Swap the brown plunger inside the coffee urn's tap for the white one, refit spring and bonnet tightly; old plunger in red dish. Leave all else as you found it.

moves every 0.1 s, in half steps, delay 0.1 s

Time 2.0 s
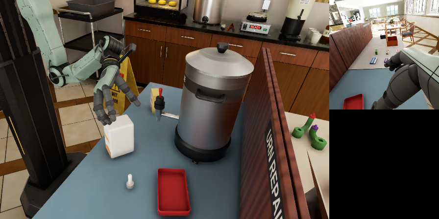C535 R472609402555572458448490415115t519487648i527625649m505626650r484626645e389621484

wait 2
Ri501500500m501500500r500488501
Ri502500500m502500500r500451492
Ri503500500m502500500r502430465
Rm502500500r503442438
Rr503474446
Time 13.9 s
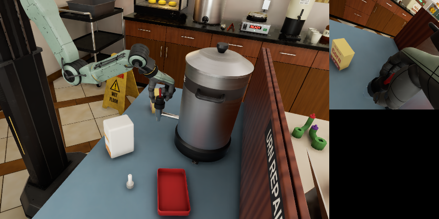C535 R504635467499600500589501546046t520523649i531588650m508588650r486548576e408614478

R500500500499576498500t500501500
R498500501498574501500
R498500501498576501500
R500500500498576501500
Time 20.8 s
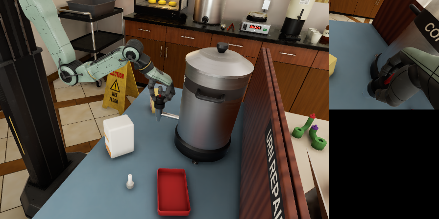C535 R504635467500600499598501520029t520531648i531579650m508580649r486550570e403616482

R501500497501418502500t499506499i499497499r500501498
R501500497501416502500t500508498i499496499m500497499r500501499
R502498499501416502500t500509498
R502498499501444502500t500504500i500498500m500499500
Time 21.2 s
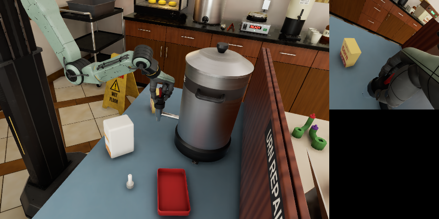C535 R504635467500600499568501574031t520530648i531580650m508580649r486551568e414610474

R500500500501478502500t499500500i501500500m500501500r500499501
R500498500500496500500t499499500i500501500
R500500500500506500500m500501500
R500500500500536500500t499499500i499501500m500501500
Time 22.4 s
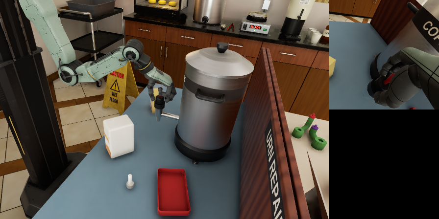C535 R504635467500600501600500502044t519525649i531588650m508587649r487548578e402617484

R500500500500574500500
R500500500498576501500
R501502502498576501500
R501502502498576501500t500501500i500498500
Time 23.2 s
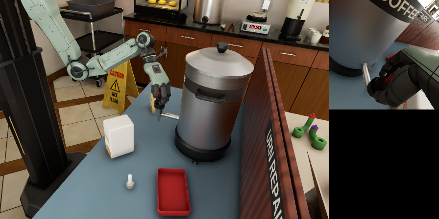C535 R504635466501600501540500408036t519528649i531583650m508584649r487548580e409615493

R500498500499498503500t501511498i499494499m500496499r500500499
R500500500501456502500t503527492i498487496m500490496r500500497
R497498499500428500500t505540485i498480493m499484493r500500496
R497498499500420500500r500500496
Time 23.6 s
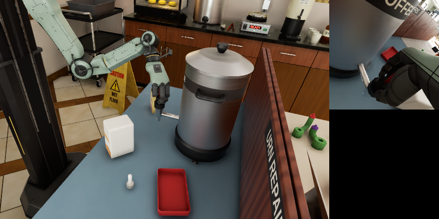C535 R504635467500600500539501408031t519531648i531580650m508581649r487548579e411614494

R499498498500420500500t503539485i497479493m499483493r500500497
R501496497502422499500r500500497
R501496497501424497500r500500497
R501496497499424498500r500501497
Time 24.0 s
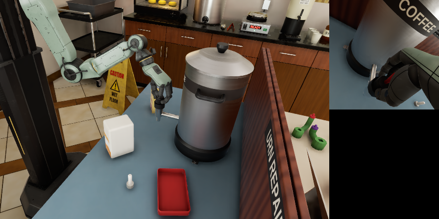C535 R504635467499600500584501446028t520532648i531579650m507580648r487548574e401618489

R501496497500424500500r500501497
R501496497502424499500
R501496497502426499500t502539485r500501497
R502496499502424499500
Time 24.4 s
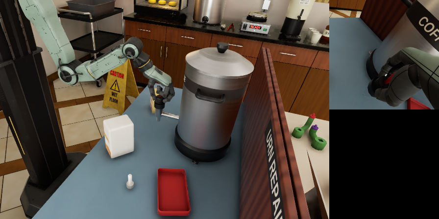C535 R504635467499600500600501501028t520532648i531579650m507580648r487549570e401617484

R502496499500418500500
R502496499500416500500r500502499
R504496498502414499500
R502494499502410499500
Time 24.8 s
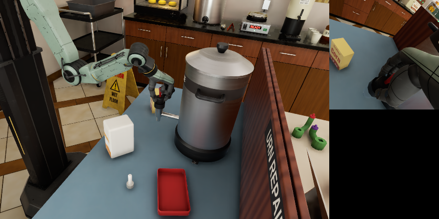C535 R503635467499600499582501558028t520532648i531579650m507580648r487551568e410613476

R502494499502436499500
R503494501501472502500
R503494501
hold
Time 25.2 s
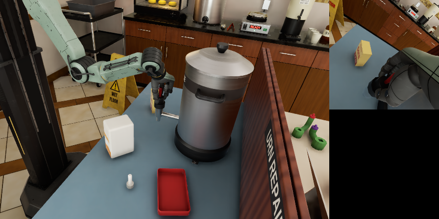C535 R503635467500600500548501588028t520532648i531579650m507580649r486552567e420606471

R500500500
Rt501539485i497479493m501483494
hold
hold
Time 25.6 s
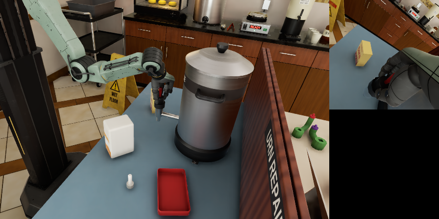C535 R503635467500600500547501588028t520532648i531579650m507580649r486552567e420606471

hold
R503498501t501520494i498489497m499491497
R503496501500498500500t501500500i499500500m500499500
R503496501i500501500m500501500
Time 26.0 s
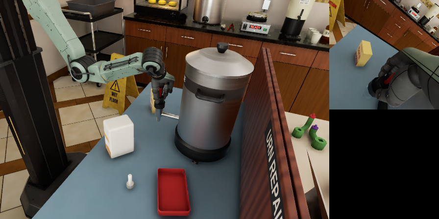C535 R503635467499600500547500588029t518532648i532579650m508581649r487552567e420606471

Rt500500499i500501500
Rt499501500m500501500
R500502500500506500500t499500500i500501500m500501500
R500502500500540500500t499497500i500505500m500505500r500500501
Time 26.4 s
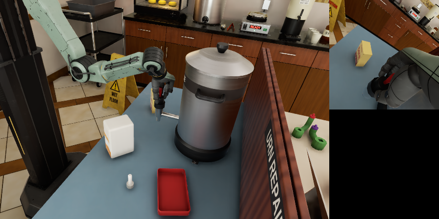C535 R504634467500600500546500589034t519529648i532581650m508582649r486552567e421606471

R500502500500574500500t500494500i499507500m500506500r500498505
R498500501500586500500i499505500r500499506
R496500502499586498500t501498500m500501500r500499506
R498500501499584498500t501501500r500499506
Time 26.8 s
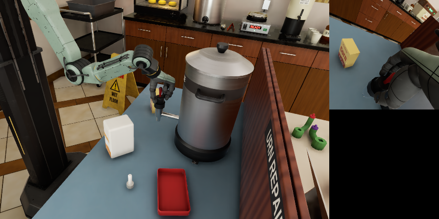C535 R504635467499600500581501559045t519524649i531588650m508588649r487550572e411612476

R501500502500580500500r500498505
R500500500500576500500r500498504
R500502500497574499500
R500502500497574499500
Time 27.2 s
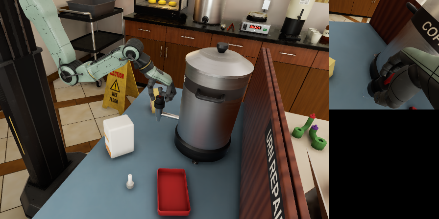C535 R504634467499600501600501502044t519525649i531588650m508588649r487549578e402617484

R500500500500574500500
R500500500500576500500
R500500500498578501500
R500500500498578501500t500501500i500498500m500499500
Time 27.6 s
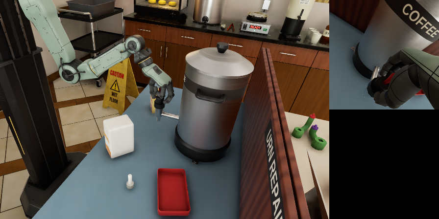C535 R504635467500600501585501447044t520525649i531588650m508588649r487548579e401618489

R501500502498580501500t500505500i500495500m500496500
R501502502498582501500i500495500
R500500500498568501500t500504500i500495500m500496500
R500500500499536503500t500504500i500496500m500496500
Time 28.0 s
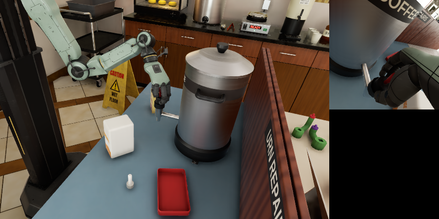C535 R504635467501600501539500408036t520528649i531584650m508584649r487548579e410615494

R500500500499494503500t500507499i500496499m500497499
R500498500501452502500t502520495i499491497m499492497r500501497
R497498499500426500500t503531490i498485496m499487495r500500496
R499498498499418498500t503528490i498487496
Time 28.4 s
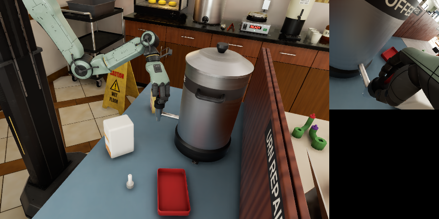C535 R504635467499600501540501408030t520531648i531580650m508581649r487548579e411614494

R499498498500420500500t502528491i498485496m500487496r500500497
R499498498500422500500t501524493i498487497m500489497r500500497
R501498497501424497500t501522494i499488497m500490497r500500497
R501498497502424499500t500519495i499490498m500492498r500501497
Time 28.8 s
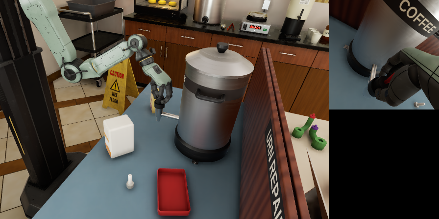C535 R504635467499600500585501448028t520532648i531579650m508580649r487548574e401618489

R499498498502426499500t499514496i499494498m500495498r500501497
R502498499502426499500t499510498i499495499m500497499r500501497
R502498499500424500500t499507498i499496499m500498499r500501497
R501498497500422500500
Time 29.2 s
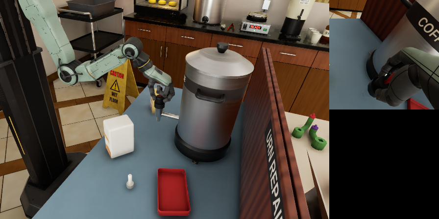C535 R504634467500600500600500502030t520531648i531580650m508581649r487549570e401617484

R501500497503420501500t499509498r500502499
R502500499503416501500t499512498i499494499m500496499r500502499
R502498499500412500500t500516496i499493498m500494498
R502498499500412500500t500514496
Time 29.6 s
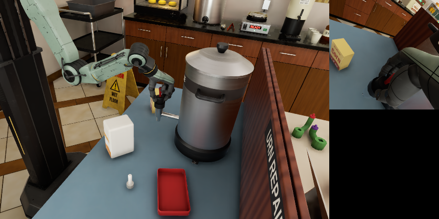C535 R504634467500600500580500559030t520531648i531579650m508581649r487552568e411612476

R502498499501438502500t500506498i500497499m500498499
R502498499501474502500t500499500i500501500m500501500r500499500
hold
R500498500501504502500t499499500i500501500m500502500
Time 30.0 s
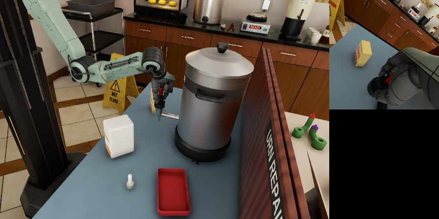C535 R504634467500600499547501588031t521530648i531580650m508581649r487552567e420606471

R500500500501532502500t499499500i500501500
R500500500500568500500t499498500i500502500m500503500
R498500501500586500500t499495500i499507500m500504500r500499503
R496500502500586500500t500496500m500504500r500499506
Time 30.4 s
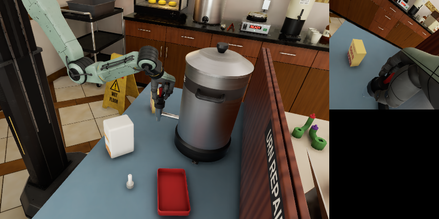C535 R504634466499600500568501573035t520528648i531582650m508583649r487551567e415610473

R498500501499584498500t500498500i500504500r500497508
R501500502499580498500m500501501r500498508
R503500501500576500500
R500502500498574501500i500499500r500500503
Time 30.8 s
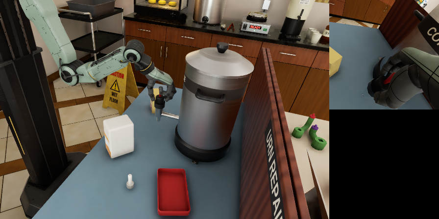C535 R504634467500600501598500518044t520525648i531588650m508587649r487548576e403616482

R500502500497574499500r500500502
R498500501498574501500
R500500500498574501500
R501502502498576501500
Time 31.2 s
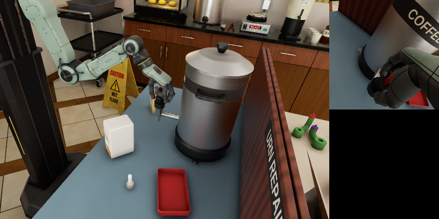C535 R504634467500600501592501462043t520525648i531587650m508587650r487548579e400618488

R501502502498576501500i500499500m500499500
R501500502498578501500t500504500i500496500m500495500
R500500500501582502500t500505500i500495500m500494500
R500500500499574503500i500495500m500495500
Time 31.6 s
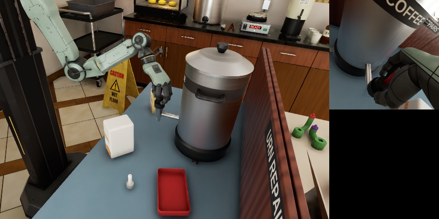C535 R504634467501600501556500417041t520525648i531586650m508585650r487548580e406616492

R501500502499542503500t500504500i500496500
R501500502498502501500t501505499i500498499m500497499
R500500500498460501500t502520495i499491497m500490496r500501497
R500500500501430502500t504534489i498484495m500483493r500500496
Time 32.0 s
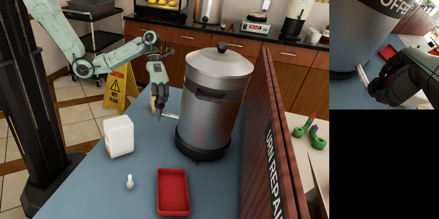C535 R504634467501600500527500404033t519529649i531581650m508581650r487548580e413613494

R499498498500420500500t504538486i498482495m500481492
R499498498500420500500t503538485i498480494m499480492r500500497
R500498500500422500500t502539485r500500497
R500498500502424499500t502538485r500500497
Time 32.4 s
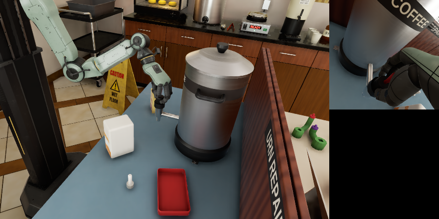C535 R504634467499600500575501434028t521532648i531580649m508579649r487548575e403617491

R500496500502424499500r500501497
R502498499502426499500r500501497
R502496499502426499500
R500496500500426500500t501538485r500501497
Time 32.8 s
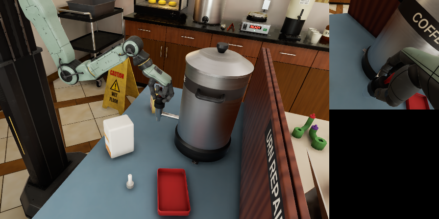C535 R504634467499600500599501486028t521532648i532579649m507579649r487549571e401618486

R500496500500424500500
R502496499502420499500
R502496499502416499500r500502499
R500496500500414500500
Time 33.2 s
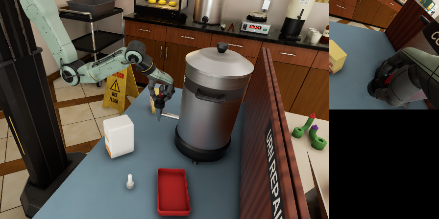C535 R504634467500600500590500543028t521532648i532579649m507579650r487550568e407614478

R501496502501412502500
R501496502501434502500
R501496502501470502500t501537486i497482494
hold
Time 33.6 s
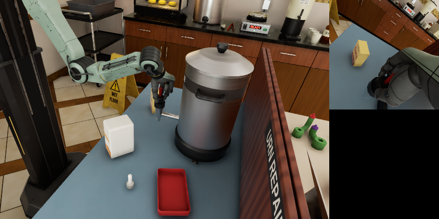C535 R504634467500600500550500587028t521532648i532579649m507579650r487552568e420607471

hold
R500500500500500500500
hold
Rt500536486m500482492
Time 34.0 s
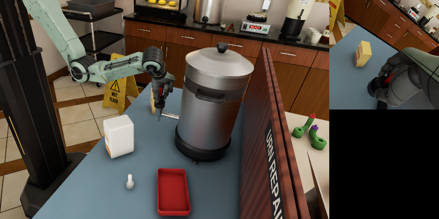C535 R504634467500600500547500588028t521532648i532579649m507579650r487552568e421606470

hold
Rt499530490i497486496m500485494
R500498500t500512497i499495499m500494498
R501496502t501500500i501500500m500499500
R501496502500498500500t500499500i501500500m500501500
Ri500501500
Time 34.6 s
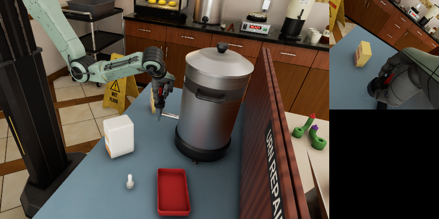C535 R504634467500600500547500588031t521529649i532580650m507580650r487552568e421606470

R500500500t500501500m500501500
R500502500500504500500t500499500i500503500m500503500
R500502500500536500500t499495500i500507500m500506500r500499503
R500502500498572501500t498494500i499508500m501506500r500497507
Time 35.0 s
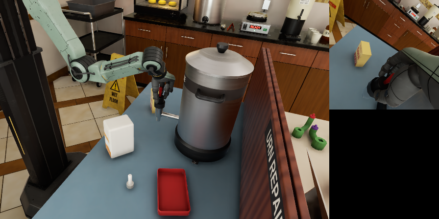C535 R504634467500600500551500586035t521528649i532582650m507582650r487552568e421606470

R498500501500586500500i499504500r500497508
R496498502500586500500t499499500i499500500r500498507
R498500501500584500500t500501500r500499505
R500502500499580498500t500502500r500500503
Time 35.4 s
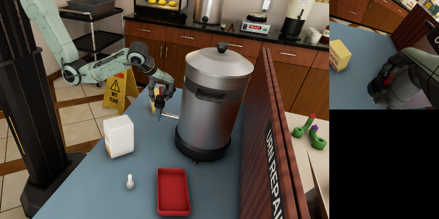C535 R504634467499600500592501539045t520523649i531588650m508587650r487548577e409614477

R500502500497576499500
R500500500497576499500r500500501
R500500500499576498500
R500500500500574500500
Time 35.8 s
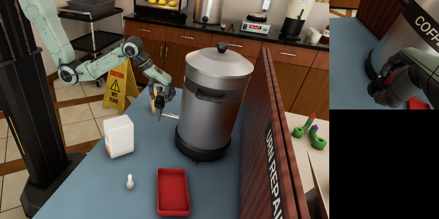C535 R504634467500600501598501481043t520525649i531587650m508587650r487548579e401618485

R500500500498574501500
R500502500498576501500
R500500500498578501500t500501500i500499500m500498500
R502500499498580501500t500505500i500496500m500495500
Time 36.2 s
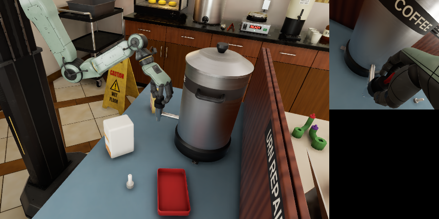C535 R504634467500600501572501431043t520525649i531587650m508587650r487548580e402618490

R500500500498582501500t500505500i500496500m500494500
R500500500498572501500t500505500i500495500m500495500
R501500502499540503500t500502499i500499500m500499499
R500500500499498503500t501515496i499494498m500493497r500500498
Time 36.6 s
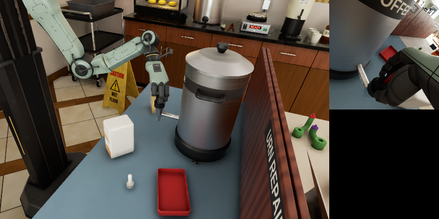C535 R504634467501600500526500403034t519529649i531582650m508582650r487548580e412613494

R500498500500456500500t503529491i499488496m500486494r500500496
R499496498500428500500t503531490i498486496m500484494
R499496498500420500500t502528491i499489497m500486494r500500496
R501496497500420500500t502531489i498487496m499484494r500500497
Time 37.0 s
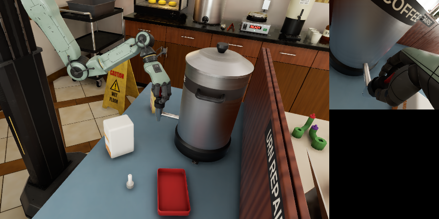C535 R504634467499600500559501419029t520532648i530580649m508581649r487548576e408616493

R501496497501422497500t503535487i498485496m499482493r500500497
R502496499501424497500t503537486i498484496r500501497
R502496499502424499500r500501497
R502496499502424499500i498484495r500501497
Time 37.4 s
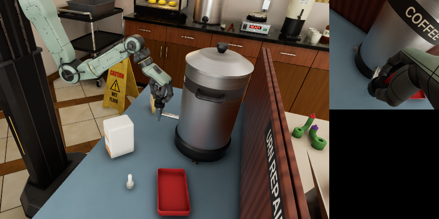C535 R504634467499600500594501466028t520533648i531580649m507580649r487549572e400618488

R502496499500426500500
R502496499500426500500r500501498
R502496499502422499500
R502496499502420499500
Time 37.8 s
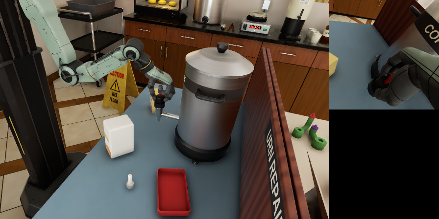C535 R504634467499600499597501523028t520532648i531580649m507580649r487550569e403617482

R502494499502418499500r500502499
R502494499501412502500
R503494501501410502500
R503494501502436499500
